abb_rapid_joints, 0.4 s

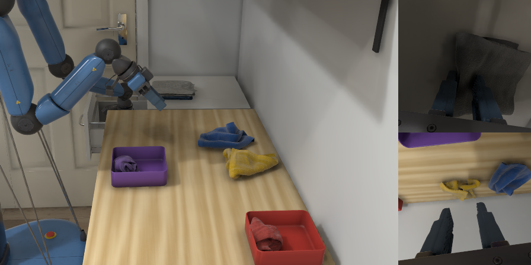R joints -4 2 134 -3 -94 -2, 528 -197 1007, 67 -1 -74, -6 100 -6, 36. L joints 31 11 55 -12 -60 -27, 407 458 600, 0 21 -98, 2 98 21, 26. Torso joints 666. Base. Camera 453 -1630 1590, 13 89 -43, 99 -12 3
T_ROB_R: MoveAbsJ [-3.9,2.2,133.9,-3.0,-93.7,-2.0], vmax, fine, tool0;
T_ROB_R: g_MoveTo 36.4;
T_ROB_L: MoveAbsJ [31.0,11.0,55.1,-11.7,-60.0,-26.6], vmax, fine, tool0;
T_ROB_L: g_MoveTo 26.0;
Set_torso [666.3];
Set_base [0.0,0.0,0.0];

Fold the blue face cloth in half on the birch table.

T_ROB_L: MoveAbsJ [30.9,7.2,67.2,-10.6,-68.1,-28.5], vmax, fine, tool0;
T_ROB_L: g_MoveTo 30.1;
Set_base [-0.1,0.0,0.0];
